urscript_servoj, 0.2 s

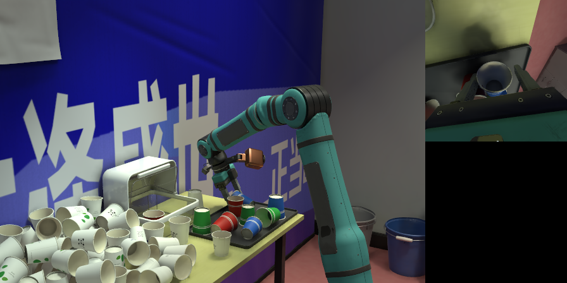R joints 32 18 100 -19 77 157, 600 -425 766, -37 -14 -92, -1 -99 15, 77. Camera -174 1451 1462, 41 -88 -23, -91 -42 0
servoj([0.5647, 0.3149, 1.7428, -0.3302, 1.3486, 2.7367])
rq_move(77)

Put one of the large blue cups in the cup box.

servoj([0.5618, 0.3236, 1.7427, -0.3364, 1.3481, 2.7432])
